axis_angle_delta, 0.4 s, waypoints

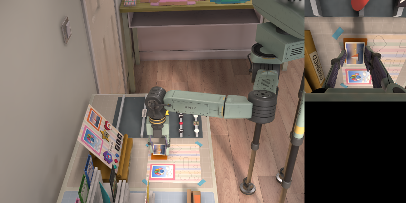R 744 102 22, 0 0 -100, -93 37 0, 48. Base. Camera 1050 1100 1031, -22 -77 -60, -95 32 -6

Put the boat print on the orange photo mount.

position: 0.0 0.0 -0.5; rotation: 0.26 -0.96 0.05 0.6; gripper: 4.8
base: 0.0 0.0 0.0
